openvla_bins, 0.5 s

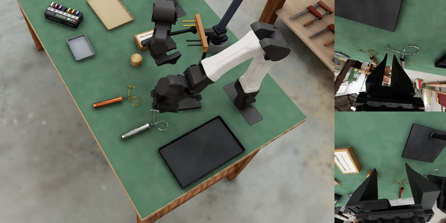R 8 -218 1307, -9 50 86, 54 75 -38, 75. L -19 -9 1269, -63 34 70, 11 93 -35, 16. Camera 1155, 8 -47 -88

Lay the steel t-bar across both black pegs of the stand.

128 128 128 128 128 128 255 114 123 138 99 130 161 55
